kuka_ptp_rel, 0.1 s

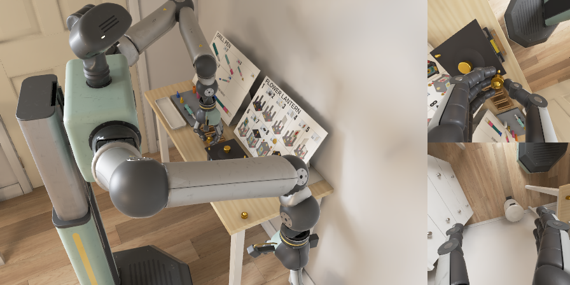R joints -5 127 -3 105 -70 33 22, 413 -531 354, 0 0 -100, 0 100 0, 126, tips 0 -75 145, 23 74 147, 0 74 147, -23 74 147. L joints 109 38 -115 132 -70 1 159, 392 158 191, 2 -1 -100, -93 38 -2, 19, tips 0 17 145, 23 -14 145, 0 -20 147, -23 -13 145. Torso joints 759. Base. Camera 135 -968 1209, 18 72 -67, 97 -24 0

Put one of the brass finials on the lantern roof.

R: PTP_REL {A1 0.05, A2 -0.01, A3 -0.02, A4 0.02, A5 -0.01, A6 -0.01, A7 0.00}
L: GRIP(5.0)
L: SET_thumb({thumb_x 0.0, thumb_y 1.6, thumb_z 0.1})
